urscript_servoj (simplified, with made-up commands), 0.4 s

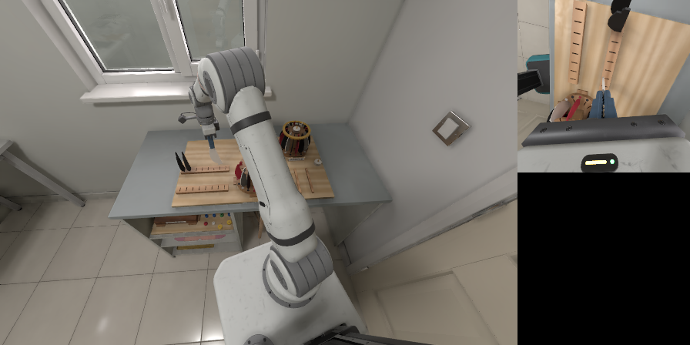R joints -10 38 87 3 58 97, 637 109 189, -7 4 -100, 100 2 -7, 2. Torso joints 516. Base. Head -20 52. Camera -5 124 760, 58 -22 -78, -35 -94 0
servoj([-0.1687, 0.6689, 1.5219, 0.0586, 1.0159, 1.6928])
rq_move(251)
set_torso([0.516])
set_base([0.000, 0.000, 0.0000])
set_head([-0.3548, 0.9018])

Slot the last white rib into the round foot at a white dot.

servoj([-0.0827, 0.5895, 1.6730, 0.0252, 0.8907, 2.3316])
rq_move(255)
